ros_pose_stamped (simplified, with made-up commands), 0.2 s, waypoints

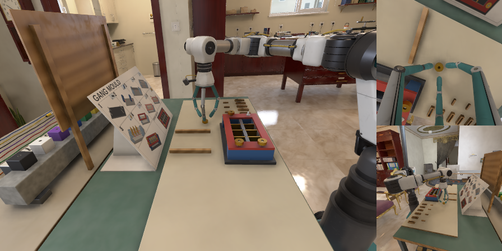R 498 -365 48, 0 0 -100, -33 -95 0, 39, tips 0 -26 199, 23 13 199, -22 13 199. Base. Camera 641 392 417, -7 -88 -47, -99 12 -6
pose: {position: {x: 0.4976, y: -0.3652, z: 0.0479}, orientation: {x: 0.986, y: -0.165, z: 0.002, w: 0.002}}
gripper: {position: 0.0392}
thumb: {thumb_x: 0.0000, thumb_y: -0.0258, thumb_z: 0.1992}
index: {index_x: 0.0229, index_y: 0.0132, index_z: 0.1993}
middle: {middle_x: -0.0222, middle_y: 0.0132, middle_z: 0.1992}
base: {forward: 0.0000, left: 0.0000, turn_left: 0.000}

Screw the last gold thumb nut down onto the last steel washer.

pose: {position: {x: 0.4986, y: -0.3654, z: 0.0288}, orientation: {x: 0.986, y: -0.165, z: 0.002, w: 0.002}}
gripper: {position: 0.0391}
thumb: {thumb_x: 0.0000, thumb_y: -0.0260, thumb_z: 0.1992}
index: {index_x: 0.0233, index_y: 0.0134, index_z: 0.1994}
middle: {middle_x: -0.0234, middle_y: 0.0130, middle_z: 0.1994}
base: {forward: 0.0000, left: -0.0005, turn_left: 0.000}
